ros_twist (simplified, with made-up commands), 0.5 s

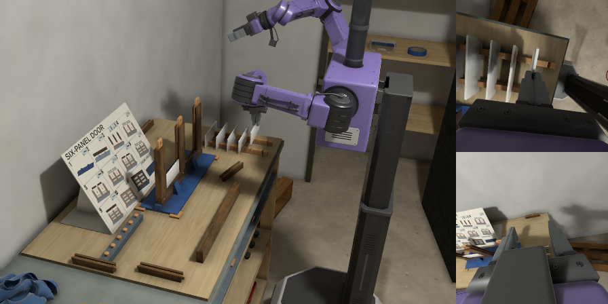R 514 -158 1330, 87 0 -49, 0 -100 0, 60. L 406 -155 978, -1 -29 -96, -100 -2 1, 5. Base. Camera -12 1736 1924, 24 -84 -49, -96 -29 3

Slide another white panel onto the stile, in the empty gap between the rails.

right_twist: {linear: {x: 0.000, y: 0.000, z: 0.000}, angular: {x: 0.00, y: 0.00, z: 0.00}}
right_gripper: {position: 0.060}
left_twist: {linear: {x: 0.088, y: 0.123, z: 0.155}, angular: {x: 0.25, y: 0.28, z: 1.35}}
left_gripper: {position: 0.000}
cmd_vel: {linear: {x: 0.000, y: 0.000}, angular: {z: 0.000}}
